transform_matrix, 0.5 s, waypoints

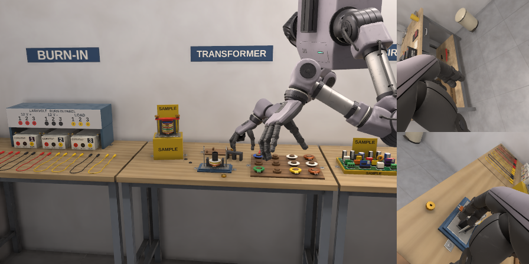R 223 -377 116, -1 0 -100, 98 -18 -1, 73, tips 15 3 125, 24 90 126, 5 91 125, -11 40 66, -27 38 59. L 361 395 351, -16 28 -95, -99 -2 16, 96, tips 15 12 123, 26 -105 124, 5 -106 125, -16 -106 122, -40 -102 103. Base. Camera 806 1359 686, -20 -95 -26, -98 21 -2
right matrix: 0.181 0.983 -0.007 0.223 0.983 -0.181 -0.001 -0.377 -0.002 -0.007 -1.000 0.116; gripper: 0.073; thumb: 0.015 0.003 0.125; index: 0.024 0.090 0.126; middle: 0.005 0.091 0.125; ring: -0.011 0.040 0.066; little: -0.027 0.038 0.059
left matrix: -0.027 -0.986 -0.162 0.361 -0.960 -0.020 0.280 0.395 -0.280 0.163 -0.946 0.351; gripper: 0.096; thumb: 0.015 0.012 0.123; index: 0.026 -0.105 0.124; middle: 0.005 -0.106 0.125; ring: -0.016 -0.106 0.122; little: -0.040 -0.102 0.103
base: 0.000 0.000 0.000

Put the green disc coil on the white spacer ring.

right matrix: 0.914 0.406 -0.003 0.164 0.406 -0.914 -0.002 -0.343 -0.004 0.000 -1.000 0.072; thumb: 0.015 0.002 0.125; index: 0.025 0.090 0.126; middle: 0.005 0.090 0.125; ring: -0.011 0.040 0.065; little: -0.027 0.037 0.059
left matrix: -0.027 -0.986 -0.162 0.361 -0.960 -0.020 0.280 0.395 -0.280 0.163 -0.946 0.352
